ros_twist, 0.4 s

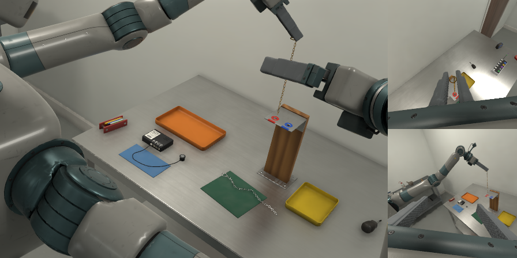R 398 -376 1511, 41 84 -36, 75 -54 -39, 128. L 883 -76 1361, 55 -43 -72, -56 -83 7, 19. Camera -185 -653 1837, 63 52 -58, 69 -71 11

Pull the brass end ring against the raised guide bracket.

right_twist: {linear: {x: 0.000, y: 0.000, z: 0.000}, angular: {x: 0.00, y: 0.00, z: 0.00}}
right_gripper: {position: 0.128}
left_twist: {linear: {x: -0.001, y: 0.001, z: 0.000}, angular: {x: 0.00, y: 0.00, z: 0.00}}
left_gripper: {position: 0.017}
